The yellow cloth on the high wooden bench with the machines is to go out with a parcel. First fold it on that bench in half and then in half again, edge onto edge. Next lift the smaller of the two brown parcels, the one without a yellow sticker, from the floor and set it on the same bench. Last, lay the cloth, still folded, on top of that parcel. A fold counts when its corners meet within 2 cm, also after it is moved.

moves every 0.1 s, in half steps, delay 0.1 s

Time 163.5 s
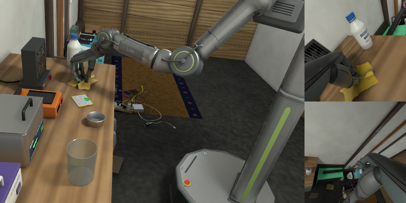C529 R513401618500600500413500550114t518487647i525624648m505625649r485625645l467623622e592411607 L446635518500600499594500467000t517455650i523439650m505442649r485443644l468440630e546579468

L518426501500492496500
L534418501498486490500
L554432500496478484500
L570446500497472478500
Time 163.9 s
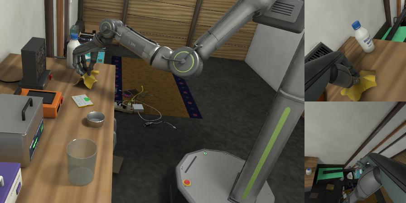C529 R513401618500600500413500550114t518487647i525624648m505625649r485625645l467623622e592411607 L450624518503600499596496472000t517454650i523439650m505442649r485443644l468440630e546579466

L580464500497468474500
L582474500497466474500
L576480500495468474500
L566484500495472478500t504467486
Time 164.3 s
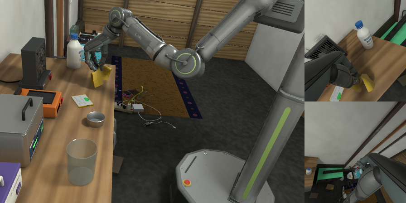C529 R513401618500600500413500550114t518487647i525624648m505625649r485625645l467623622e592411607 L463618518517599500598483490000t517454650i523439650m505442650r485443644l468440630e548580466

L544488499496482484500
L524492501
L510496500
hold
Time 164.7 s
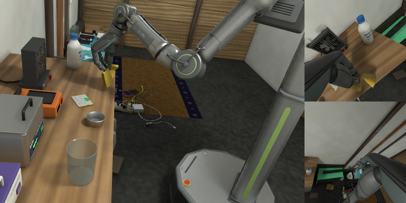C529 R513401618500600500413500550114t518487647i525624648m505625649r485625645l467623622e592411607 L470616517525597500597475500000t517454650i523439650m505442650r485443644l468440630e549581468

hold
hold
hold
hold
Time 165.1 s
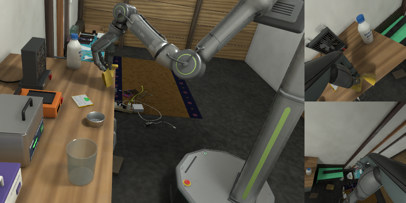C529 R513401618500600500413500550114t518487647i525624648m505625649r485625645l467623622e592411607 L470616517526597500597474500000t517454650i523439650m505442650r485443644l468440630e549581468

hold
hold
hold
hold
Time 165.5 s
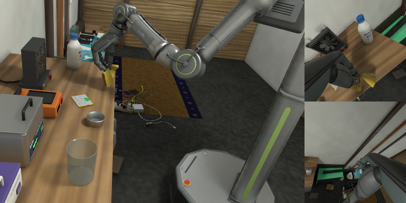C529 R513401618500600500413500550114t518487647i525624648m505625649r485625645l467623622e592411607 L470616517526597500597474500000t517454650i523439650m505442650r485443644l468440630e549581468

hold
L520500501500494488500
L536504501501490476500
L550508501503488466500
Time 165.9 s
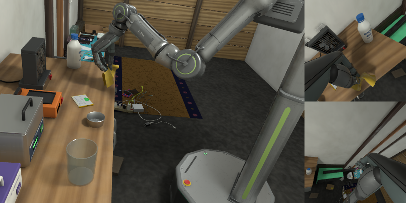C529 R513401618500600500413500550114t518487647i525624648m505625649r485625645l467623622e592411607 L472617517529596500596471502000t517454650i523438650m505442650r485443644l468440630e548581468

L554510502503486462500
L558514502503486460500
L558520502503488458500
L554534504503492460500
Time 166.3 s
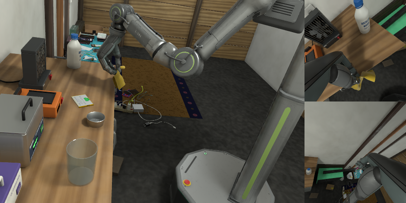C529 R513401618500600500413500550114t518487647i525624648m505625649r485625645l467623622e592411607 L482619518549587505587451508000t517454649i523438650m505442650r485443644l468440630e547580469

L546546503503496464500
L532558503503498472500
L510562502503500480500
L480550497500500488500
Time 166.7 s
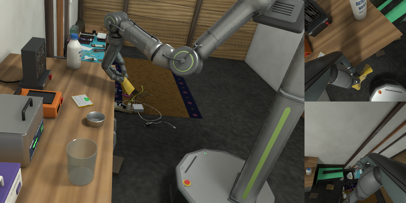C529 R513401618500600500413500550114t518487647i525624648m505625649r485625645l467623622e592411607 L489627518565575508575434510000t517454649i523438650m505442650r485443644l468440630e546579470

L454532495
L436514492
L428506492
L426502490
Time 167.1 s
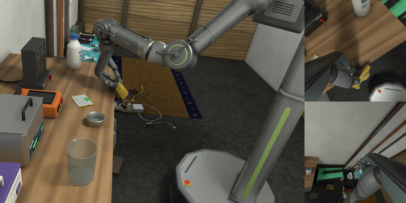C529 R513401618500600500413500550114t518487647i525624648m505625649r485625645l467623622e592411607 L481633518569572508572431509000t517454649i523438650m505442650r485443644l468440630e540576474

L426500490
L426498490
L428498492
L432496492
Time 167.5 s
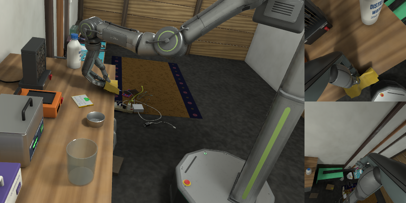C529 R513401618500600500413500550114t518487647i525624648m505625649r485625645l467623622e592411607 L468633516569572509572431509000t517454649i523438650m505442650r485443644l468440630e530567478

L442496492
L464496495
hold
hold
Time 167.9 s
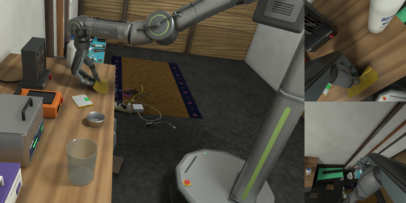C529 R512401618500600500413500550114t518487647i525624648m505625649r485625645l467623622e592411607 L459634515569572509572431509000t517454649i523438650m505442650r485443644l468440630e521557485

L502496500
hold
hold
hold
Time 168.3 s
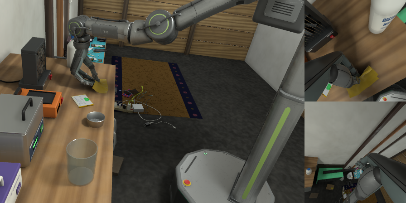C529 R513401618500600500413500550114t518487647i525624648m505625649r485625645l467623622e592411607 L458634514568573508572432510000t517454649i523438650m505442650r485443644l468440630e520556485

L504494500t504470488i500516494m500507496r500498500l499499500
L506492500t502485494i501506497m499498498r500493501l499493500
L506490500t501501498i502494500m499488500r500491500l499490500
L506490500t501507499i501495498m500487500r500487500l500487500
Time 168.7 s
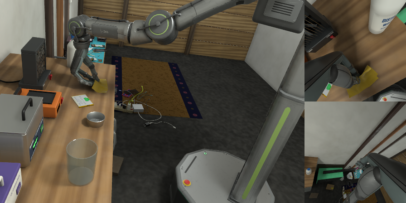C529 R513401618500600500413500550114t518487647i525624648m505625649r485625645l467623622e592411607 L458633515568573508572432510000t517454649i524438650m505440649r485439645l467436630e520556485

L504492500t501509499i501488498m500487500
Lm500495500r500493500l500494500
Lt500502500i500494501
Li500500501r500499500
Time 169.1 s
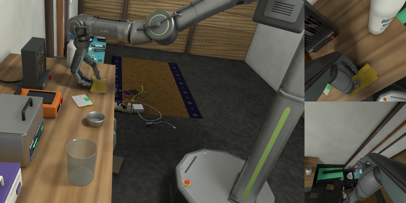C529 R513401618500600500413500550114t518487647i525624648m505625649r485625645l467623622e592411607 L458633515568573508572432510016t518462648i525426648m505428648r485427645l467425630e521557485

hold
Lm500498501
hold
L502494500t500502500i500498500m501496501r500498500l500498500
L486476498t500505500i500495500m501491501r500495500l500495500
L470454495502500500500t500508500i500492500m501487500r500492500l500492500
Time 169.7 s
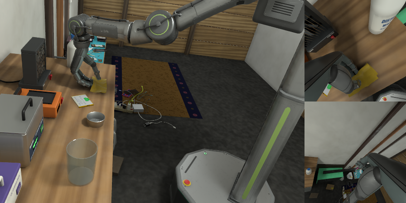C529 R513401618500600500413500550114t518487647i525624648m505625649r485625645l467623622e592411607 L458632514568573508572432510017t518462648i525426649m505427649r485425645l467423630e521557485

L470428495502504502500t500510500i500490500m500486500r500490500l500490500
L486414496504510506500m499494499r500493500
L500430498506520510500m499499500
L508456498510530514500m500502500
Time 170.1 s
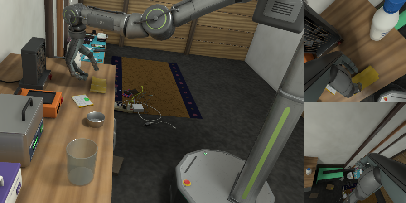C529 R512401618501600500413500550114t518487647i525624648m505625649r485625645l467623622e592411607 L453622514567574507574433506040t518472648i525416649m505413649r485415645l467413630e517552484

L510480496512536516500
L510490498513538518500m500501500
L510494498513538518500
L510494498513538518500
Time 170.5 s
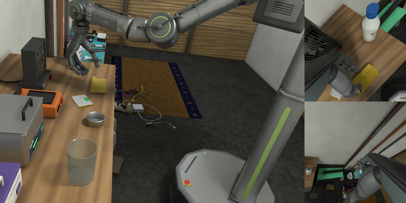C529 R513401618500600500413500550114t518487647i525624648m505625649r485625645l467623622e592411607 L454618513559580499580441486040t518473648i525416649m505415649r485415645l467412630e521557477

L510492498513538518500
L510492496513538518500
L510492496513538518500
L510494496513538518500
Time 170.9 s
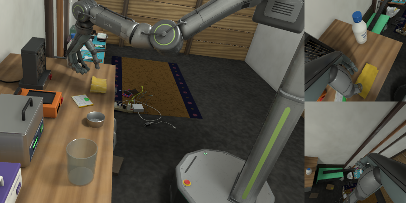C529 R513401618500600500413500550114t518487647i525624648m505625649r485625645l467623622e592411607 L454618512549587493580452464040t518473648i525416649m505415649r485415645l467412630e525561471

L510494498513538518500
L508494498513538518500
L510494496513538518500
L510494496513536518500
